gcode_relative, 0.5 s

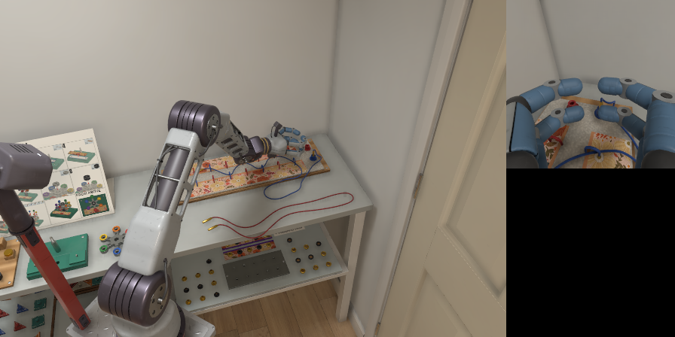R 1113 -21 119, 85 -47 -24, -49 -87 1, 16, tips 18 -16 131, 18 16 131, -18 16 131, -18 -16 130. Camera -12 -548 1082, 62 41 -66, 51 -86 -5

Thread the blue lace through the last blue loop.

G91 G1 X-63.8 Y88.5 Z-3.4 A4.7 B8.8 C-4.5 S15.4
